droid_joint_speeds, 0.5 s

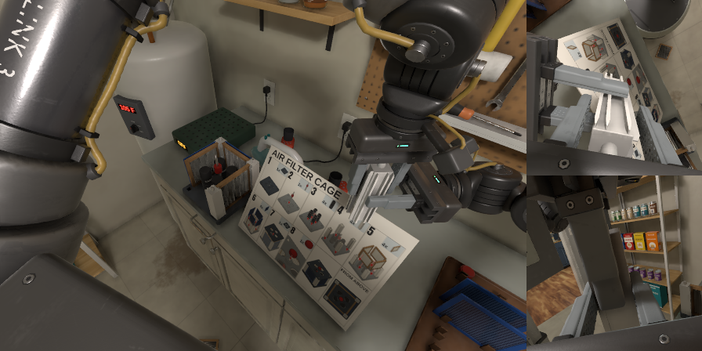R joints 79 37 -90 100 -8 53 -107, 451 -19 1265, -46 89 0, 89 46 0, 36. L joints 135 -4 -115 100 -53 40 -137, 449 -17 1279, 0 0 -100, -46 89 0, 52. Torso joints 890. Base. Head 25 46. Camera 124 34 1588, 63 29 -72, 42 -91 0

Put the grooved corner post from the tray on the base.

[0.00, 0.00, 0.00, 0.00, 0.00, 0.01, 0.00, 0.46, 0.00, 0.00, 0.00, 0.00, 0.00, 0.00, 0.00, 0.79, 0.000, 0.000, 0.000, 0.000, 0.00, 0.00]
